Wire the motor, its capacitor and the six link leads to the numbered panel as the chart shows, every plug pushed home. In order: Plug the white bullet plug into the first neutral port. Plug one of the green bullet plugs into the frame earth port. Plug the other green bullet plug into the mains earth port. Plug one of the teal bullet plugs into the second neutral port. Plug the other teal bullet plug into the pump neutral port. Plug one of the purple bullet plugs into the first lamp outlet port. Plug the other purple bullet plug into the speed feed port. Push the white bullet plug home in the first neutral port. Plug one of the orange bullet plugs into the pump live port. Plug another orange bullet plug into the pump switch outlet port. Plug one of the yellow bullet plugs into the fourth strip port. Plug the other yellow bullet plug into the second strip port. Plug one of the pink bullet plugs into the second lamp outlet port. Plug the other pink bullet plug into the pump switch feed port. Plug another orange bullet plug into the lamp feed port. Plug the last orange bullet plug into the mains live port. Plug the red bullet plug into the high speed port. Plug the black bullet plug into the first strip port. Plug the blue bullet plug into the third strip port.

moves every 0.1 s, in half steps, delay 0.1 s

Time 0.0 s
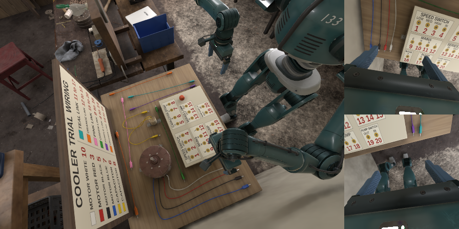C565 R540648381499600500463500593110e522603452 L533655273500600500463500593110e602630267

hold
L498498502
L493494507500500502500
L486486515499500504500e491488497
L478474526497502509500e487480496
L470462536498502513500e481472497
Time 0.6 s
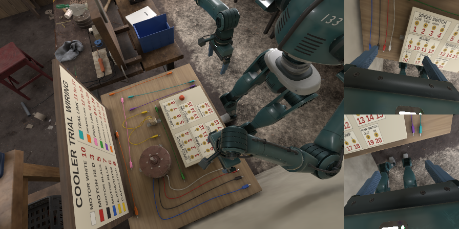C565 R540648381499600500463500593110e522603452 L532654275498600500463500593110e601629267

L464454547499502514500e475464498
L463448557497504515500e471456497
L465444567497504517500e469448497
L469440575499502516500e469442499
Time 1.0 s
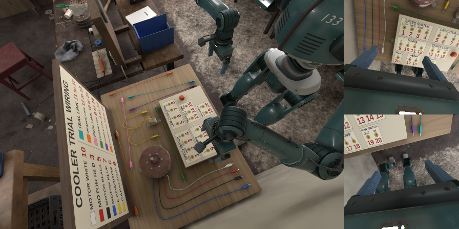C565 R540648381500600500463500593110e522603452 L524645285488599497465498594110e596621266

L475438578499502516500e471432499
L484442580499502514500e475424498
L492446583498500513500e478416500
L504454579498496511500e482414503
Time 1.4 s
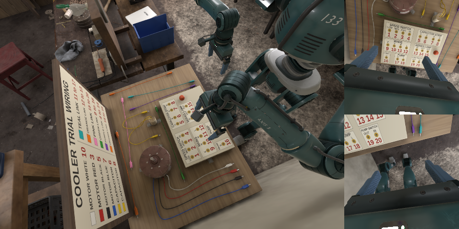C565 R540648381499600500463500593110e522603452 L519632302477597496466496594110e589606266

Re500498500 L513462571497494509500e487410506
L521470561499492504500e495406507
L529480548498488502500e498408513
L535486534498484500500e506408513
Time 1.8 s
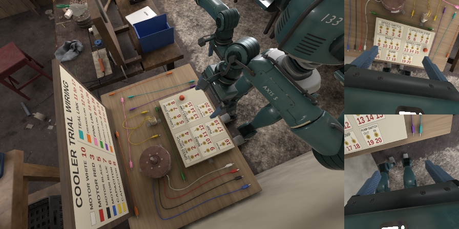C565 R540648381500600500463500593110e522603452 L521623317471595492462496593110e586587267

L536492520498480498500e513408516
L538496507496474499500e519412517
L538500497496472499500e524418518
L539502489498470498500e527424517
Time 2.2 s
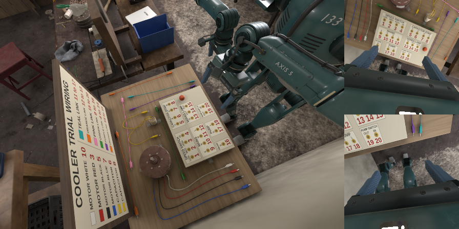C565 R540648381500600500463500593110e522603452 L528622322473595485448498586110e588567271

L537500481498470498500e529432517
L535500478498470498500e531440517
L530498476498470500500e529448517
L526498477500472500500e527456515
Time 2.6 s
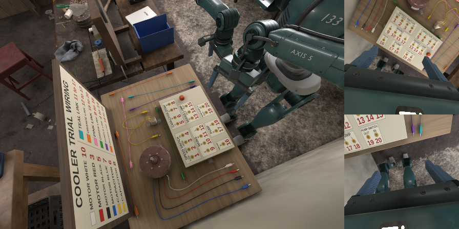C565 R540648381500600500463500593110e522603452 L536622319478595478431500572110e594552275

L521498480500478500500e522466512
L517498483500482500500e520472511
L512498488500486502500e516480507
L507498493498492500500e507490505
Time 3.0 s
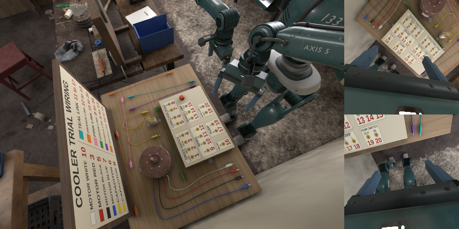C565 R540648381499600500463500593110e522603452 L541621315482595474419500558110e600544278

Le502496502
L500500500500500500500
hold
hold
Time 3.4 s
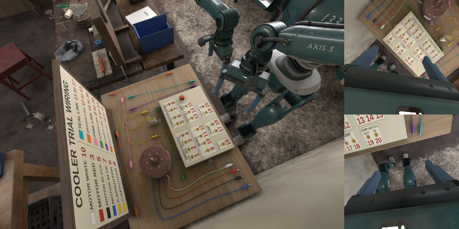C565 R540648381500600500463500593110e522603452 L542621314482595473417500555110e601543278

hold
R502500500500502498500
R508500499497504492500
R516500497496508487500
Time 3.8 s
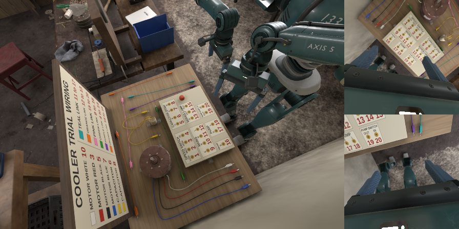C565 R540648381501600500464501593110e522603452 L542621314482595473417500555110e601543278

R521500494493512483500e504500511
R527498491492516477500e505498515
R531494490491520471500e507500517
R534488488488524468500e510502521
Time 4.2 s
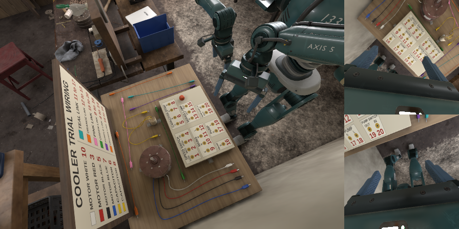C565 R546648379515599493474510596110e523604455 L542621314482595473417500555110e601543278

R540482483487528462500e510504525
R541474477486534456500e511500528
R536462471483538452500e514498534
R529450468483544448500e518502535
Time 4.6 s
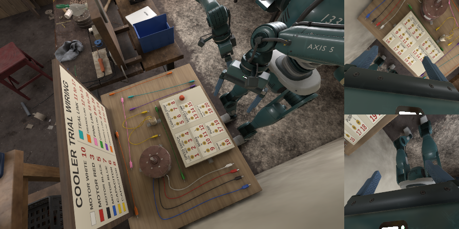C565 R554643375540589478502524597110e525604460 L542621314482595473417500555110e601543278

R520440464484548442500e519500539 L500500500
R507428460485554436500e521500537
R488416457484558432500e523500539
R468408459483562430500e525498538
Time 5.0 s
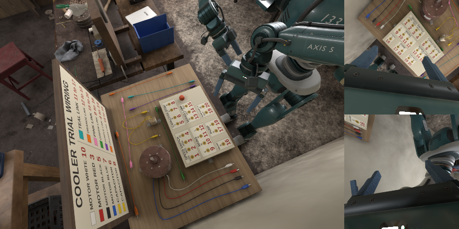C565 R557629367560561448549523584110e528604468 L542621314482595473417500555110e601543278

R445404463485564427500e528500542
R419398470484568422500e529496539
R397402480484568420500e529492537
R376408490484570420500e529494536
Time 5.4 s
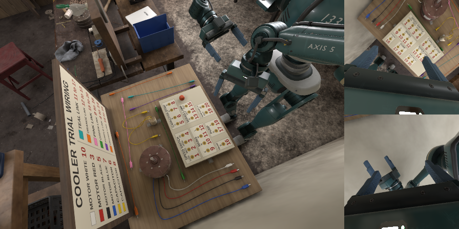C565 R544608360549521416587490548110e534603477 L542621314482595473417500555110e601543278

R366420501484568422500e526488532
R362434514482564422500e520484523
R358448523483562426500e518488521
R363468530487560427500e513488514
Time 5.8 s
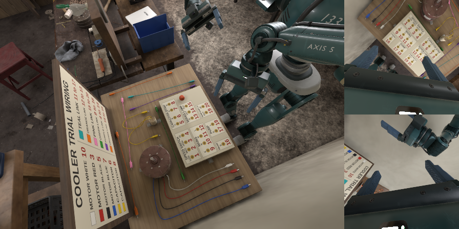C565 R515592361506493400581442509110e539600483 L542621314482595473417500555110e601543278

R374486533489558429500e505482507
R392506533494552434500
R407522535500548433500
R423536538502546431500e498474498
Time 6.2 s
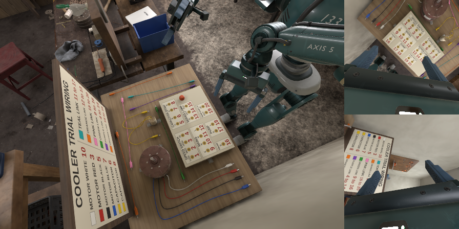C565 R489590368461497408539409487110e541596485 L542621314482595473417500555110e601543278

R442548541503544428500
R463560545505542426500
R479562553505544424500e504470501
R494562560502546420500e507468505
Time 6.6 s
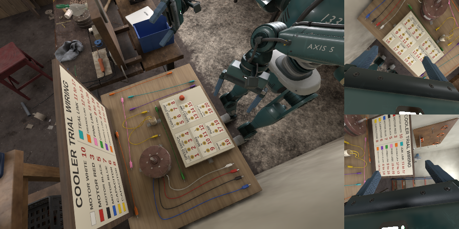C565 R477601377440527425480404481110e541591486 L542621314482595473417500555110e601543278

R507556564498548421500e509472506
R522554567497548423500e511474506
R534546567497550427500e514476510
R544538563496550432500e514480508
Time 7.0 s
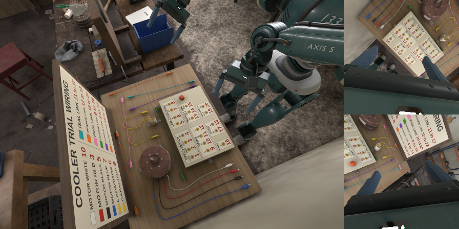C565 R480613391443562446426433501110e543585487 L542621314482595473417500555110e601543278

R549532558497548438500e514482508
R550524552500544443500e511484506
R551518546501540449500e511484506
R550512540502536457500e512490508
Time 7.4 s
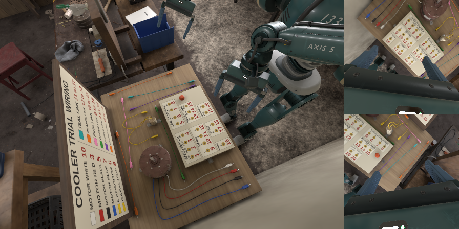C565 R491620404461584462409472531110e546581489 L542621314482595473417500555110e601543278

R546508532504530463500e507494505
R539506528503524469500e507494503
R530502521502520477500e507494503
R525502516503516483500e505498503
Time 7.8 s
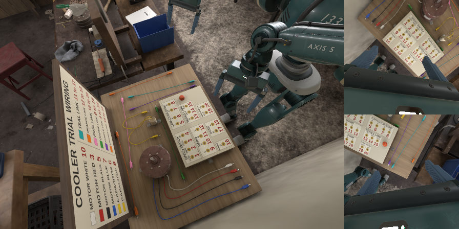C565 R500621410477593471414494550110e549579491 L542621314482595473417500555110e601543278

R518502509502508487500e502498502
R507500505501504494500
R500500502
hold
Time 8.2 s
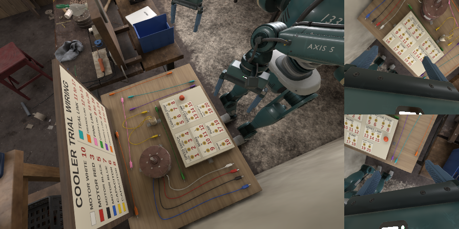C565 R503622412482595473417500556110e549579491 L542621314482595473417500555110e601543278

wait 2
R500506500 L500506500
R500518500e500516500 L500518500e500516500
R500532500e500532500 L500532500e500532500
R500542500e500540500 L500542500e500542500
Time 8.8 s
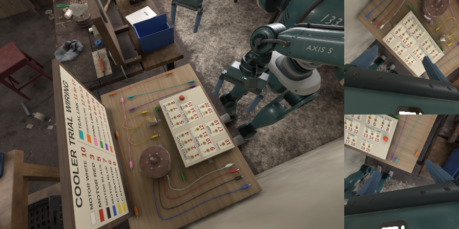C565 R503624412482595473417500556110e550580491 L542623314482595473417500555110e601544278

R500550500e500544500 L500552500e496546501
R500550498e498546500 L500552500e496546501
R500544500e498544500 L500544498e498542500
R500538500e500538500 L500536500e502538500
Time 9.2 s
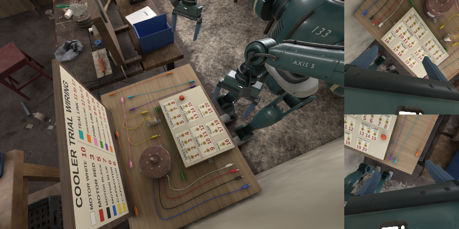C565 R503634412482595473417500556110e549590491 L542634314482595473417500555110e600554278

R500538500e500540500 L500538500e502540500
R500540500e500542500 L500540500e500542500
R500544500e500542500 L500542500e500542500
R500538500e500540500 L500540500e500540500
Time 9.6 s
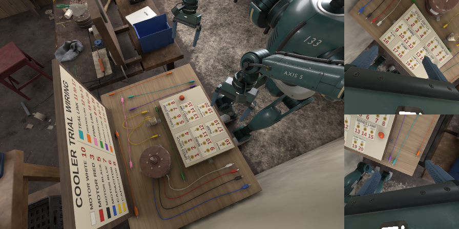C565 R503643412482595473417500556110e549599491 L542642314482595473417500555110e600563278

R500538500e500540500 L500538500e500540500
R500540500e500540500 L500540500e500540500
R500540500e500540500 L500540500e500540500
R500534500e500538500 L500536500e502538500
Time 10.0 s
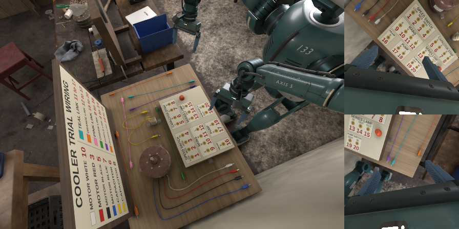C565 R503651412482595473417500556110e549607491 L542651314482595473417500555110e600571278

R500524500e500532498 L500524500e506534501
hold
hold
hold
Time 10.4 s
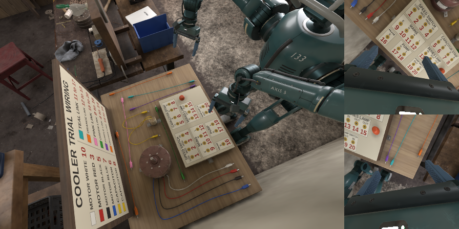C565 R503657412482595473417500556110e549614491 L542656314482595473417500555110e601578278

hold
hold
hold
B501497506
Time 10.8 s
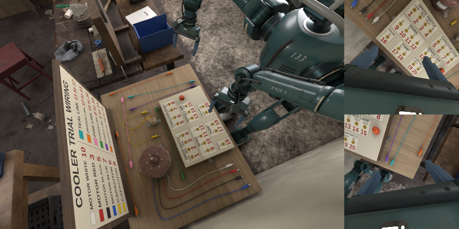C565 R503656412482595473417500556110e549614491 L542656314482595473417500555110e601578278

B503493516
B505487528
B507482539
B509477549
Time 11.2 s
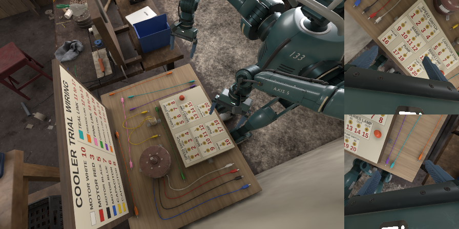C565 R499656408483595472414500551110e543614490 L544656312484595472414500550110e603578279

B511474557
B513471565
B514469571
B515466576
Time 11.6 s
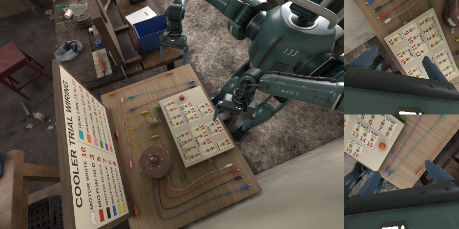C565 R487656392489595470406500534110e517614482 L549656306489595470406500534110e612578285

B515465576
B516465579
B516465578
B515467574
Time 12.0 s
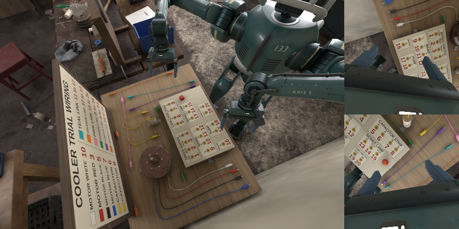C565 R476657370496595468401500511110e485614464 L556656301496595468401500511110e623578294

B513469569
B512472564
B510475555
B509479546
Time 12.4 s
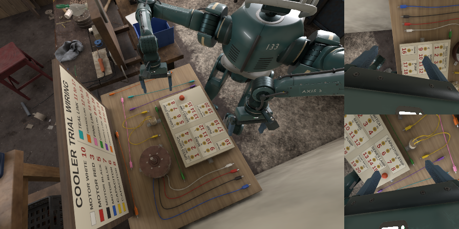C565 R471657349503595468400500491110e459614442 L563656297503595468400500490110e631578305

B507483537
B505489526
B502494515
hold
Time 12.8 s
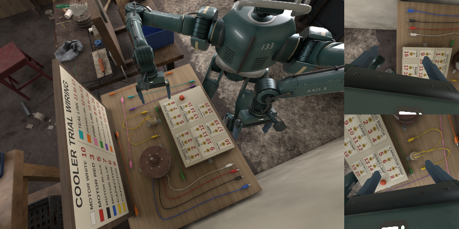C565 R470657338506595468402500481110e448614427 L567656296506595468402500481110e634578312

hold
hold
hold
L488524480501506496460
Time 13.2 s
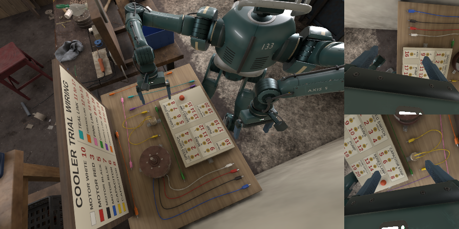C565 R470657338506595468402500481110e447614426 L567656296506595468402500480110e634578312

L477548463504514489460
L475552460510532478460
L478542467515548469460
L483536475518558466460
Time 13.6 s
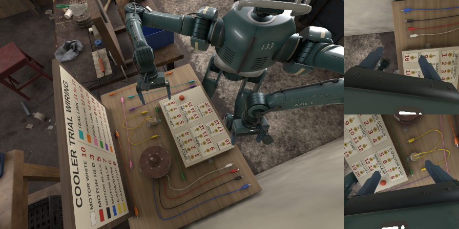C565 R470657338506595468402500481110e447614426 L563665289513595472401512498085e627583308

L484532477520560464460e447534485
L486530476524560463461e445534489
L486530478526562465500e447540489
L486528478529560468500e452544490
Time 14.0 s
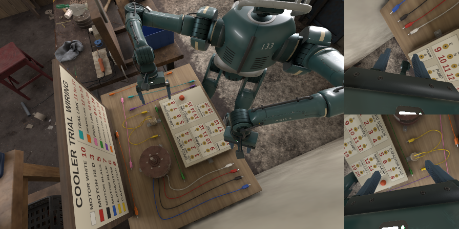C565 R470657338506595468402500481110e447614426 L560672284527594480417533544049e616591304

L488528480533560468500e448546493
L488530480535560467500e445548498
L486530480537560471500
L486532478538558473500
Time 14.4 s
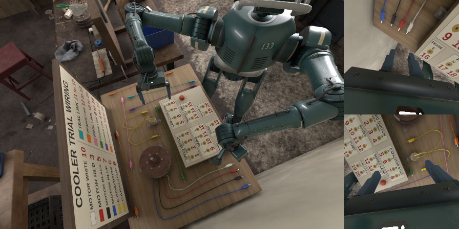C565 R470657338506595468402500481110e447614426 L557678279542590488454532583033e604601302

L486532478538554475500
L486538478541552477500
L486544476537546479500
L488556478524530486500
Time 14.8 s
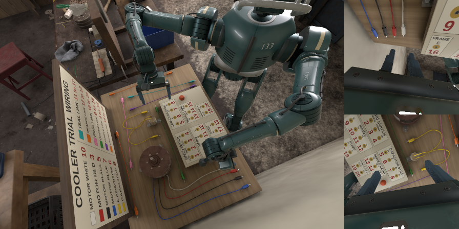C565 R470657338506595468402500481110e447614426 L555686274554584496494508599033e592615303

L489562484511516494500
L494542491
hold
L500502498
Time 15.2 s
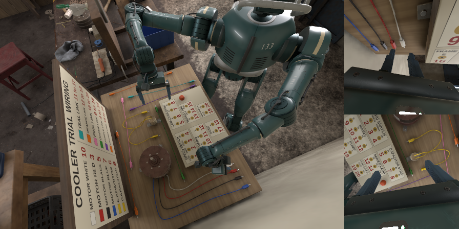C565 R470657338506595468402500481110e447614426 L553696271557582497505500600033e584628307

L500500498500500500500
hold
hold
L508526501
